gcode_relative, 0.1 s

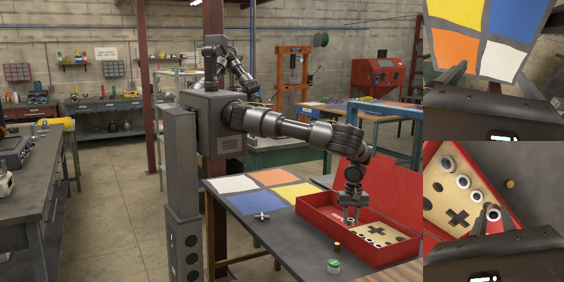R 429 -485 120, -1 0 -100, -88 48 1, 29. L 421 240 321, 0 0 -100, -100 6 0, 110. Base. Camera -575 -1353 773, 40 88 -25, 91 -42 -3

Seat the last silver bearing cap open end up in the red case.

T1 G91 G1 X3.4 Y0.0 Z-7.4 A0.0 B0.0 C0.0 S0.0
